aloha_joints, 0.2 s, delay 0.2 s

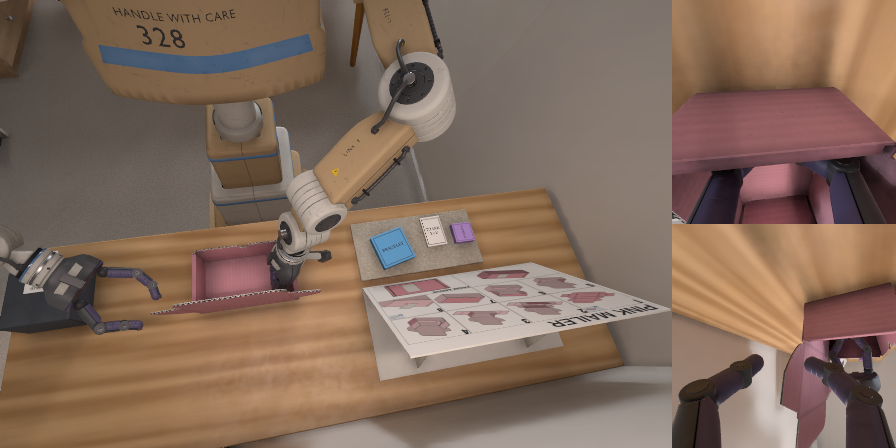R joints 81 53 -115 98 -5 7 -18, 478 -180 110, 42 71 -57, -86 51 0, 40, tips 0 -28 146, 0 28 147. L joints 87 7 -121 77 -40 3 -16, 438 50 17, 11 -31 -95, 99 4 10, 0, tips 0 4 145, 0 -5 145. Torso joints 565. Base. Camera 618 104 754, -37 13 -92, 16 98 7
[1.526, 0.130, -2.112, 1.348, -0.689, 0.052, -0.276, 0.00, 0.000, 0.004, 0.145, 0.000, -0.005, 0.145, 1.411, 0.928, -2.005, 1.709, -0.094, 0.127, -0.310, 0.32, 0.000, -0.028, 0.146, 0.000, 0.028, 0.147, 0.565, 0.000, 0.000, 0.000]

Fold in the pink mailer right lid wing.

[1.498, 0.116, -2.126, 1.317, -0.683, 0.063, -0.288, 0.00, 0.000, -0.025, 0.125, 0.000, 0.035, 0.114, 1.412, 0.839, -2.007, 1.720, -0.082, 0.037, -0.264, 0.21, 0.000, -0.023, 0.146, 0.000, 0.023, 0.147, 0.564, 0.000, 0.000, 0.000]
